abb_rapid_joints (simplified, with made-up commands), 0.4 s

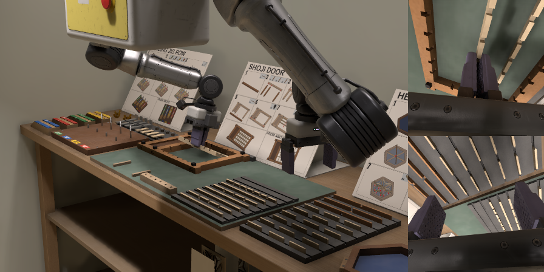R joints 14 47 -51 128 39 -95 -15, 304 -220 153, 0 0 -100, -96 26 0, 94. L joints 28 46 -57 88 58 -85 -55, 400 333 60, -26 3 -97, 97 1 -26, 5. Torso joints 624. Base. Camera -652 -1125 581, 57 78 -27, 80 -59 -1
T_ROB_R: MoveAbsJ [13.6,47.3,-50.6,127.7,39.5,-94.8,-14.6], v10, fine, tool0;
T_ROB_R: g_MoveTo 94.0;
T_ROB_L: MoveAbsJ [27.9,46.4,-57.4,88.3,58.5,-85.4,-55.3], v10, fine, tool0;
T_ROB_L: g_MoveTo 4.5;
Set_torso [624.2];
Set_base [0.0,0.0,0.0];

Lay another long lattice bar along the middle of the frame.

T_ROB_L: MoveAbsJ [27.7,45.7,-57.8,86.9,57.3,-84.1,-55.6], v30, fine, tool0;
T_ROB_L: g_MoveTo 0.0;
